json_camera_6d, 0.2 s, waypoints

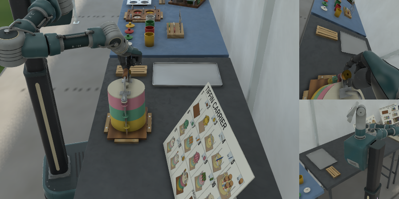R -86 -112 1321, 1 82 57, 51 -50 70, 6, tips 4 32 125, 26 61 126, 7 45 70, -10 42 63, -21 41 57. Base. Camera 867, -1 -82 -58
{"arm": {"position": [-0.086, -0.112, 1.321], "rotation": [-0.857, -0.288, 0.427, 0.515, -0.495, 0.700], "gripper": 0.006, "thumb": [0.004, 0.032, 0.125], "index": [0.026, 0.061, 0.126], "middle": [0.007, 0.045, 0.070], "ring": [-0.010, 0.042, 0.063], "little": [-0.021, 0.041, 0.057]}, "base": [0.000, 0.000, 0.000]}

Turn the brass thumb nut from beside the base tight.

{"arm": {"position": [-0.086, -0.112, 1.321], "rotation": [-0.857, -0.288, 0.428, 0.516, -0.494, 0.700], "gripper": 0.000, "thumb": [0.003, 0.033, 0.124], "index": [0.027, 0.062, 0.125], "middle": [0.007, 0.045, 0.069], "ring": [-0.010, 0.041, 0.062], "little": [-0.021, 0.041, 0.057]}, "base": [0.000, 0.000, -0.001]}
